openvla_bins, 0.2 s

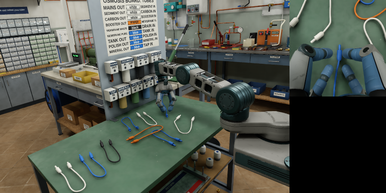R 128 71 1232, 11 98 -17, -72 20 66, 36, tips 0 -28 157, 27 0 157, 0 27 157, -27 0 157. Base. Camera 538, -8 -94 -34

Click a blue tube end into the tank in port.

129 140 130 128 127 128 45 128 130 128 126 128 129 128 126 129 130 128 129 128 128 128
